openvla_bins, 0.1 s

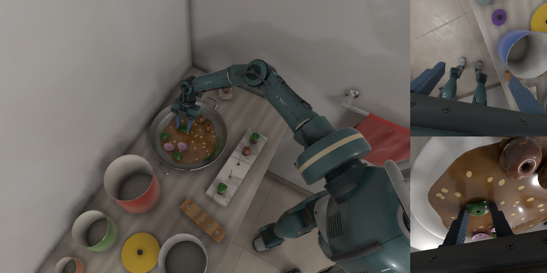R -94 -40 1215, -17 75 65, 92 35 -16, 38. L 22 422 661, 0 46 89, -42 -81 41, 110. Base. Camera 1083, 1 -46 -89

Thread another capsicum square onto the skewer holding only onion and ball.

128 128 128 128 128 128 85 128 128 128 128 128 128 255 128 128 128
